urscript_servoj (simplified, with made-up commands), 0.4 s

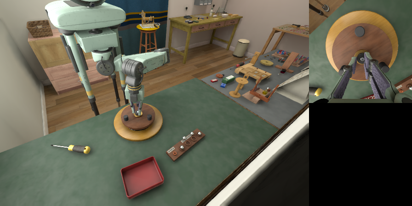R joints -64 97 70 124 73 102 154, 598 9 91, 0 0 -100, 61 80 0, 20. Torso joints 599. Base. Camera 1083 -218 619, -61 43 -67, 56 83 2
servoj([-1.1200, 1.6873, 1.2285, 2.1728, 1.2754, 1.7824, 2.6873])
rq_move(212)
set_torso([0.599])
set_base([0.000, 0.000, 0.0000])

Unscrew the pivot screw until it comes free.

servoj([-1.1210, 1.7150, 1.2177, 2.1635, 1.2506, 1.7772, 2.6990])
rq_move(169)
set_torso([0.598])
set_base([0.000, 0.000, -0.0002])
